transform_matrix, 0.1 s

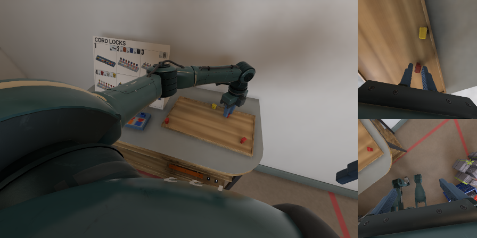R 343 -177 1032, 0 0 -100, 0 -100 0, 110. L 596 167 809, 1 0 -100, 96 -26 0, 23. Base. Head 40 48. Camera 90 50 1281, 52 43 -74, 64 -77 0
right matrix: 1.000 0.000 0.000 0.343 0.000 -1.000 0.000 -0.177 0.000 0.000 -1.000 1.032; gripper: 0.110
left matrix: 0.265 0.964 0.005 0.596 0.964 -0.265 0.002 0.167 0.003 0.005 -1.000 0.809; gripper: 0.023
base: 0.000 0.000 0.000
head: 0.690 0.837

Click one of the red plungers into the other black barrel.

right matrix: 1.000 0.000 0.000 0.343 0.000 -1.000 0.000 -0.176 0.000 0.000 -1.000 1.032
left matrix: 0.265 0.964 0.005 0.597 0.964 -0.265 0.002 0.167 0.003 0.005 -1.000 0.809; gripper: 0.000
